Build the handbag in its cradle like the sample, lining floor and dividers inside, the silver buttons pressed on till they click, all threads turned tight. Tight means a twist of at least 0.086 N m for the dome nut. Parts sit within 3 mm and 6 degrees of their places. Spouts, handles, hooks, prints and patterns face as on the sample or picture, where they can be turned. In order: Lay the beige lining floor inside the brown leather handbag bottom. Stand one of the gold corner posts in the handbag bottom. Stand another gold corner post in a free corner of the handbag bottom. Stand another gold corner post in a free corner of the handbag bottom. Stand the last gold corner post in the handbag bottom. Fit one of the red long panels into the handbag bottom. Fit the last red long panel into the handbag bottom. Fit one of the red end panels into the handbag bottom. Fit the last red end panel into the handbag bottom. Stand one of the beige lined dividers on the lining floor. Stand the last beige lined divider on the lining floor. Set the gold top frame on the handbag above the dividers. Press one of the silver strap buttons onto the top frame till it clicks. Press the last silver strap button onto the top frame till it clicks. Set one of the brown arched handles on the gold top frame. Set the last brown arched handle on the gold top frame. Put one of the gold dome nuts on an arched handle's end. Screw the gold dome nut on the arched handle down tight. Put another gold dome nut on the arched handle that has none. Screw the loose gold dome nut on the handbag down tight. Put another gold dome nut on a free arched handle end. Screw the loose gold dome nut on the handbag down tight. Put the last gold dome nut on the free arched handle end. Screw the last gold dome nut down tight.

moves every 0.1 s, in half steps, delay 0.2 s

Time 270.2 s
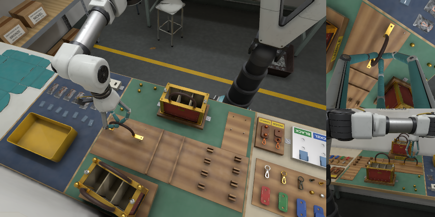C558 R450653332500600499535501594009t500486699i508505698m493505698e469570419

R578382542i502495499
R583388546
R590394550e499466543
R597402554
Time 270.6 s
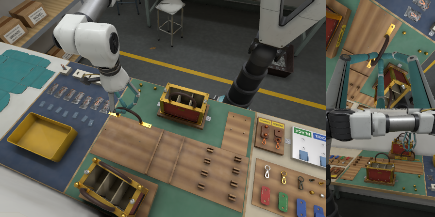C558 R463633339499600499535501594010t500486699i508505698m492505698e468563429

R602410558
R607418560
R609424562
R613432563
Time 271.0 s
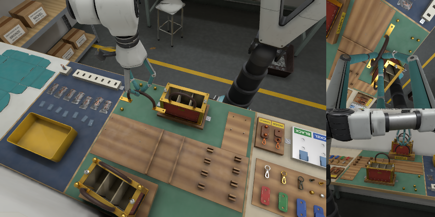C558 R478618348499600499535501594010t500486699i509505698m492505698e468558436

R615442564
R619470566
R619500566
R612540564
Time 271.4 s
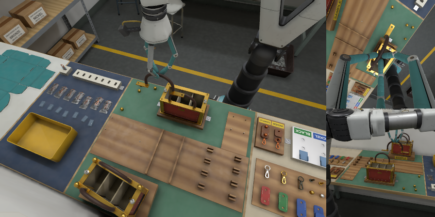C558 R496609358499600499535501594010t500486699i509505698m492505698e468556440

R602568558e504512528
R587584550e502518524
R574584541
R559572533
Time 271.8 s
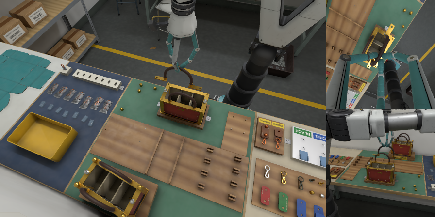C558 R511616366499600499535501594010t500486699i509505698m492505698e469558442

R544554524
R528532514
hold
hold
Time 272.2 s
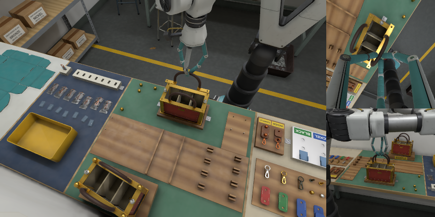C558 R520627371500600500535501594010t500486699i509505698m492505698e469560443

hold
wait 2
R504502498503500500500
R504506498506498503500
R504510498
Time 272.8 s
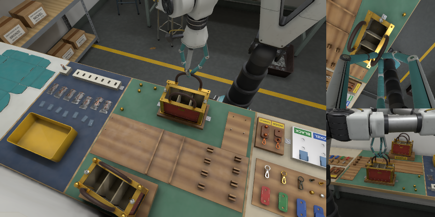C558 R521628372500600500535500594010t500486699i509505698m492505698e469561443

R504510498
R504510498501500501500
R504510501
R503510500
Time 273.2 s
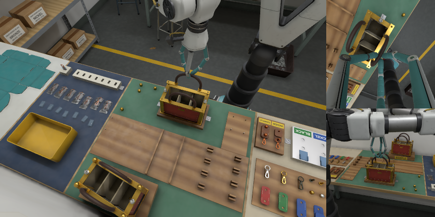C558 R521630372499600502534498594010t500486699i509505698m492505698e468561440

R503510500
R503510500
R504510501
R504508501
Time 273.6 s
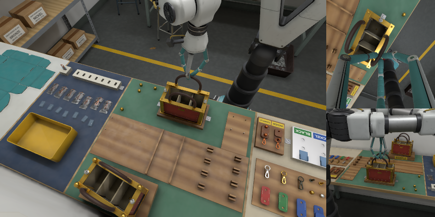C558 R521632372499600503535498594010t500486699i509505698m492505698e468562440

hold
hold
hold
Rt500504499i500498500m500497500
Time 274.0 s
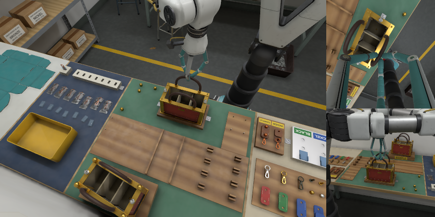C558 R521634372499600502535498594010t500486699i509505697m492505698e468562440

Rt500501500i500500501m500500501
Rt500499500i501500500m499500500
Rt500498500i502501500m498501500
Rt500498500i503501500m497501500
Rt500498500i503501500m497501500
Rt500497500i505502501m494503501
Ri505503501m494503501
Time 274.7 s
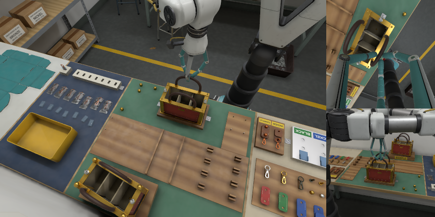C558 R521634372499600502535498594016t500482700i511507698m490507698e468562440

Ri504502501m495502501
Ri503502501
Rm498501500
hold
hold
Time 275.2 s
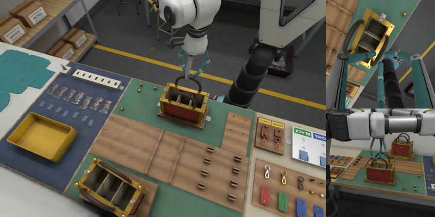C558 R521634372499600502535498594027t500480700i517510699m483510699e468562440

R503480500500498500500
R500464500500494500500
R487450499500484500500
R470454497500472500500
R443478494499462499500
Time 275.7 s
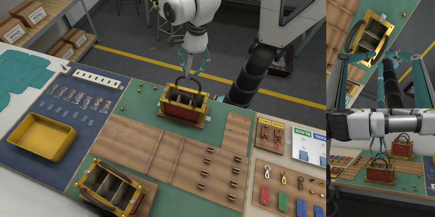C558 R521631372499600502533498594028t500480700i517510700m482510699e468562440

R417508489499456499500
R398540488499454499500
R388562487500454500500
R385574487500454500500
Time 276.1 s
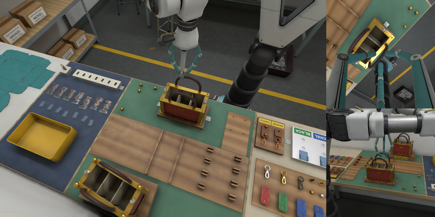C558 R509629370500600502510498599028t500480700i517510700m482510699e469562447

R382576487499456501500
R382578487499456501500
R382578487499456501500
R382578487497454500500e502508507
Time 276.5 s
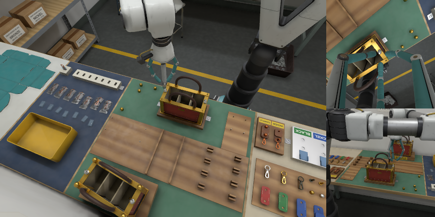C558 R490641368500600502486498599028t500480700i517510700m482510699e470565453

R380576485497454500500
R382578487497454500500
R383578485499456501500
R385580487499456501500
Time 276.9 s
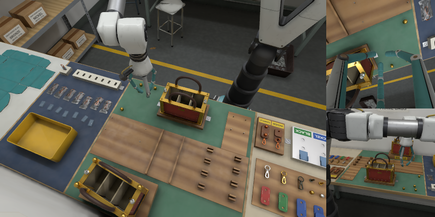C558 R471654365501600501462499592028t500480700i517510700m482510699e470567452

R386578485497456503500
R395576488497458503500
R406568490497462503500
R426554492499470501500
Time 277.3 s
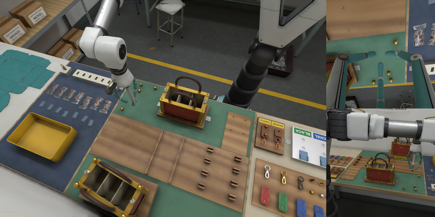C558 R452667363501600501441500581028t500480700i517510700m482510699e469570447

R446538494499478501500
R470522497499486501500
hold
hold
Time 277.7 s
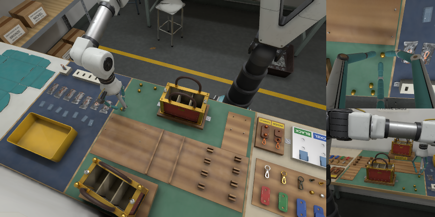C558 R442675362501600501430500572028t500480700i517510700m482510699e469573442

hold
hold
R506508508
R509520517
R511530518
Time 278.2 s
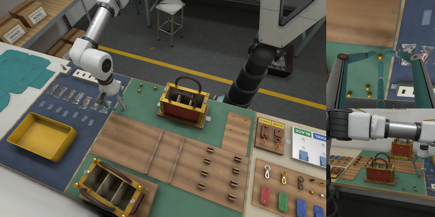C558 R441676362500600500429500570028t500480700i517510700m482510699e469573441

R508532512
R506522505
hold
hold
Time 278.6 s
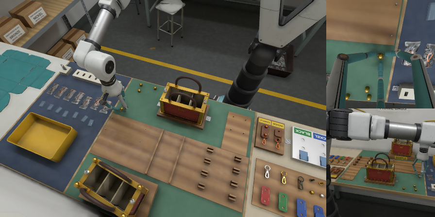C558 R442681364500600500429500570028t500480700i517510700m482510699e469574442

Rt500503500i498498500m502499500
Rt500505500i496497500m507496500
Rt500505500i496497500m508495500
Rt500505500i495498500m504498500
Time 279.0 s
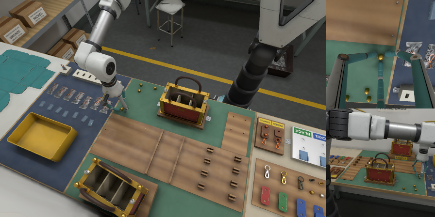C558 R442682364500600500429500570022t500483700i516509700m485509699e469575442

Rt500505500i495498500m503498500
Rt500502500i498499500
Rt500505498i494496497m507496497
Rt500508496i489493495m511494495
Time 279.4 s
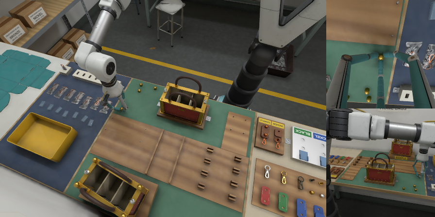C558 R442682364500600500429500570013t500487700i512507700m489506700e469575442

Ri490494496m510494496
hold
Rt500507498
hold
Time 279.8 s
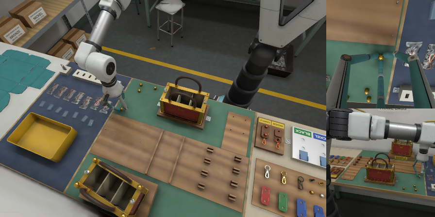C558 R442682364500600500429500570011t500488699i511507699m491506699e469575442

hold
R503482500500492500500
R503466500500484500500
R508442500500466500500
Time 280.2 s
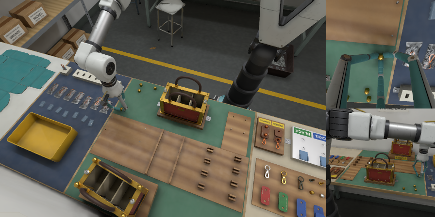C558 R442682364500600500429500570011t500488699i511507699m491506699e469575442

R517428499500452500500e501474520
R531418499500438500500
R544416497500432500500
R559418495500428500500
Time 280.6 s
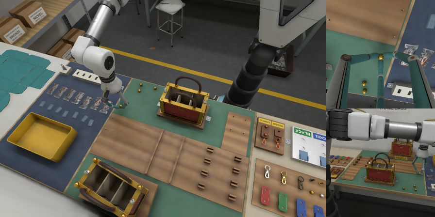C558 R444672364500600500415500552011t500488699i511507699m491506699e469571445

R569424496500426500500
R582430494500424500500
R590434490500424500500
R596438490500426500500
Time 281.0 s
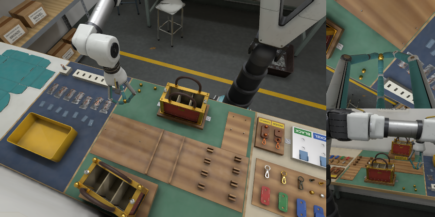C558 R453660363500600499401500514011t500488699i511507699m491506699e470568449

R599440490501426499500
R600442491501426499500
R601442490501424499500
R599446490500424500500e498486485
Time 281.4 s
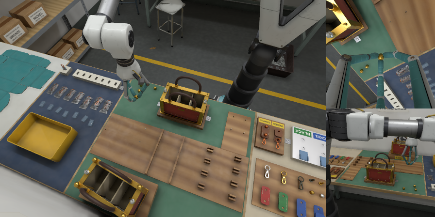C558 R466652361500600499402500478011t500488699i511507699m491506699e470567450

R596452490500426500500
R589462492500426500500
R582478494501428499500
R565498494501432499500
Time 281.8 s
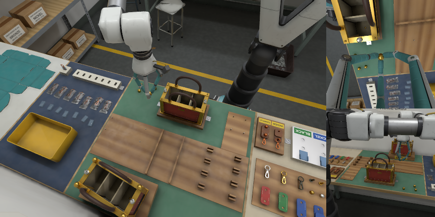C558 R481643359500600499420499440011t500488699i511507699m491506699e469565448

R547516497501438499500
R527526497500452500500
R514528499500464500500
R507520501t500506498i491493496
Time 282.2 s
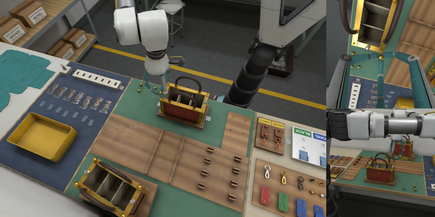C558 R492644358500600500450500414011t500488699i511507699m491506699e469565444

R504512501500490500500
hold
hold
hold
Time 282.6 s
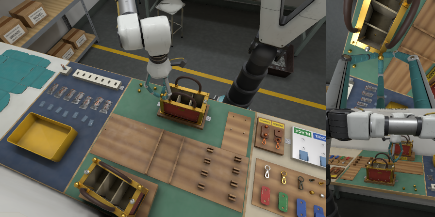C558 R492647358500600500458500409011t500488699i512506699m491505699e469566443

hold
R503500500
R503506500
R503510500i490495496m508494496
R503512500
R503510500
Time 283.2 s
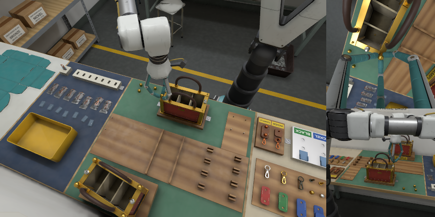C558 R492648358500600500458500409011t500488699i512506699m491505699e469566443

R503510503
hold
R503504503
hold
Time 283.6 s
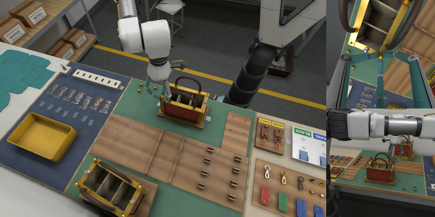C558 R492650358500600500458500409011t500488699i511506699m491505698e469567443

hold
R503498503500542497500
R501496501500584492500
R499496504499614480500
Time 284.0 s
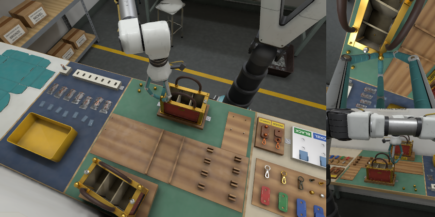C558 R492650358500600500457500410011t500488699i511507699m491505698e469567443

R496496504499620466500e508496551
R493496505501616457500
R492494503504614452500
R492494503509610449500
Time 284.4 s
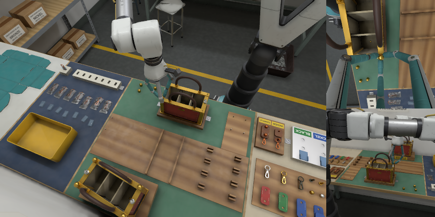C558 R492650358511599497415508448011t500488699i512506699m491505698e469567447

R492494503518610448500
R494494503528620458500
R496494502541630467500m507496498
R500494500550638475500
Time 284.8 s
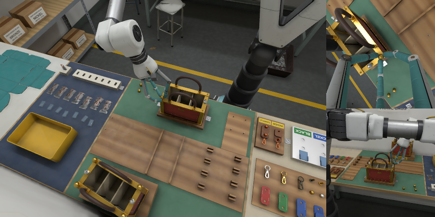C558 R492650359534593489406535506011t500487699i512506699m491505698e471568454

R500494500556640478500
R500496500558642478500
R501496501560642479500m509493496
R501498501560642479500
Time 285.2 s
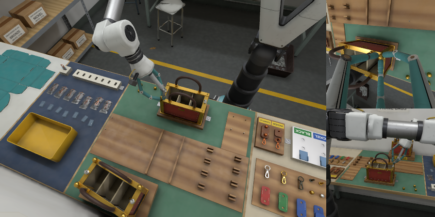C558 R492649358538591486452533582012t500488699i512505698m491506699e471568456

R501498501560642479500e499494499
R501498501561642477500i490497497
R501500501561644477500
R503500503561644477500
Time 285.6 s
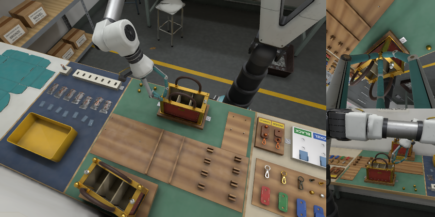C558 R492649358538591485529503596011t500488699i511505698m490505699e471568456

R503500503560642479500
R502500504561642477500
R503498503561642477500
R503498503561642477500i491499497m510491495
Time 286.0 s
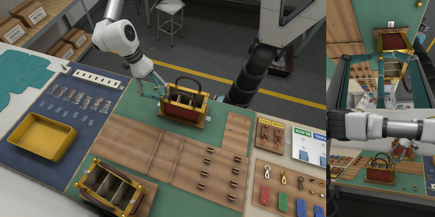C558 R492649358538591485585471544011t500488698i511505698m490507699e471567456

R503498503560642479500e499494499
R503498503560642479500m509489495
R503500500560644479500
R501500501561644477500
